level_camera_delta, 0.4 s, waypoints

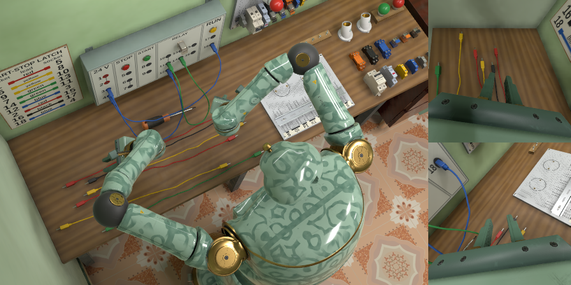R 216 1667 749, 17 73 66, 97 0 -25, 32. L -180 1697 520, -67 74 -9, -14 -1 99, 23. Base. Camera 2606, 9 94 34, 100 -10 0

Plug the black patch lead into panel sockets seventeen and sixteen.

R539579496499534500500 L461549464499459499500 B500500500
